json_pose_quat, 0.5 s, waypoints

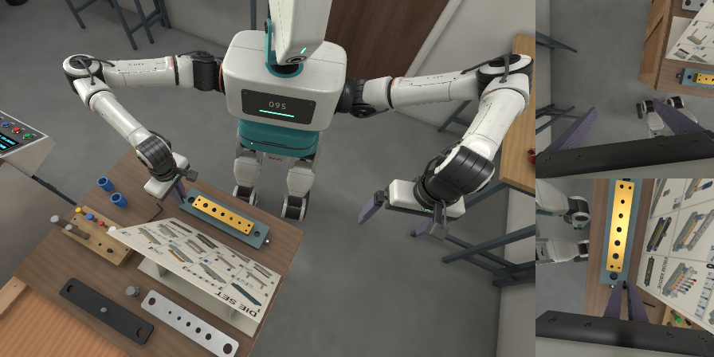R 378 -258 115, 1 -1 -100, 96 -28 1, 12. L 407 330 298, 0 0 -100, 0 -100 0, 128. Base. Camera 678 58 910, -47 -6 -88, -19 98 4
{"right": {"position": [0.378, -0.258, 0.115], "rotation": [0.005, 0.799, 0.601, 0.000], "gripper": 0.012}, "left": {"position": [0.407, 0.330, 0.298], "rotation": [0.000, -1.000, 0.000, 0.000], "gripper": 0.128}, "base": [0.000, 0.000, 0.000]}

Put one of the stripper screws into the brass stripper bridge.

{"right": {"position": [0.347, -0.218, 0.101], "rotation": [-0.004, 0.798, 0.602, 0.002], "gripper": 0.000}, "left": {"position": [0.407, 0.331, 0.298]}, "base": [-0.001, 0.000, 0.000]}
